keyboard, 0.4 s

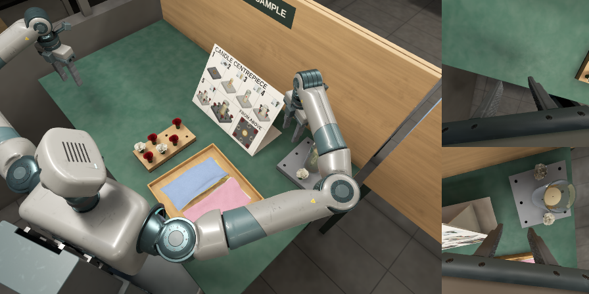R 271 883 636, 1 100 0, 35 0 -94, 60. L -594 839 860, 0 100 0, 92 0 -38, 61. Base. Camera 1078, 1 84 54, 100 -1 0

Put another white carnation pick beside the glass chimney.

R> a77 f6 s4 e4
